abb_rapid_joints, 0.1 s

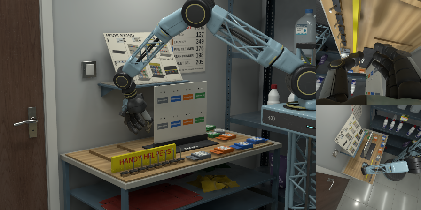R joints 36 52 -21 85 -9 54 27, 441 -621 176, -41 -14 -90, 31 -95 0, 26, tips 0 -26 176, 30 24 178, 0 24 178, -30 24 178. Torso joints 617. Base. Camera 1481 1243 658, -51 -84 -17, -86 52 0
MoveAbsJ [35.8,52.2,-21.5,85.2,-8.8,54.5,26.6], vmax, fine, tool0;
g_MoveTo 26.3;
Set_thumb [0.0,-25.5,175.8];
Set_index [30.3,23.6,177.8];
Set_middle [0.0,24.1,178.1];
Set_ring [-30.3,23.9,178.3];
Set_torso [617.0];
Set_base [0.0,0.0,0.0];

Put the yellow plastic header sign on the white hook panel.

MoveAbsJ [39.7,48.0,-16.4,93.3,-2.3,43.4,25.2], vmax, fine, tool0;
g_MoveTo 26.6;
Set_thumb [0.0,-26.4,176.1];
Set_index [30.3,23.8,177.8];
Set_middle [0.0,24.3,178.3];
Set_ring [-30.3,24.1,178.7];
Set_base [-0.2,0.0,0.0];
